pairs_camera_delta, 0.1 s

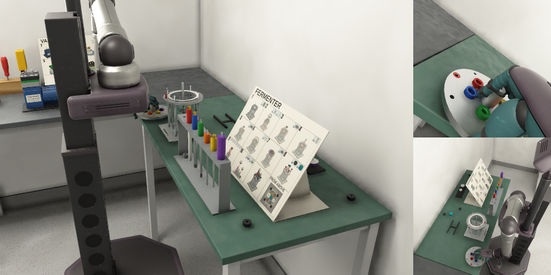R -288 -125 1850, 32 72 62, 82 -54 20, 81, tips 17 -4 125, 21 79 129, 3 105 125, -15 98 122, -28 96 106. Base. Camera 711, 0 -90 -43

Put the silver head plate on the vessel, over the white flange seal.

position x=-1 y=-25 z=-13 rotation rx=-1.0 ry=+0.9 rz=-1.8 grip=-15 thumb thumb_x=-1 thumb_y=+42 thumb_z=+0 index index_x=-1 index_y=-1 index_z=+0 middle middle_x=+1 middle_y=-19 middle_z=+0 ring ring_x=+3 ring_y=-5 ring_z=+0 | base forward=+0 left=+0 turn_left=+0.0
